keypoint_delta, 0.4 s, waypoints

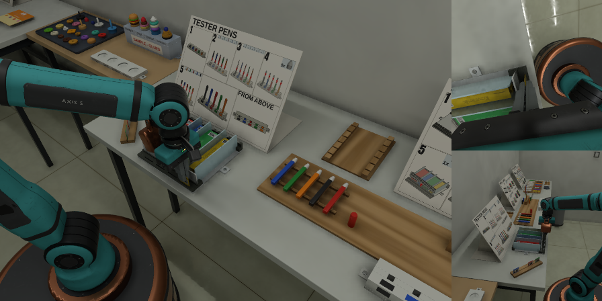R -148 689 647, 1 100 -1, -65 0 -76, 1. Base. Camera 734, -4 68 73, 100 5 0

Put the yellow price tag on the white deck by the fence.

R502503498493501499499501506 B500500500
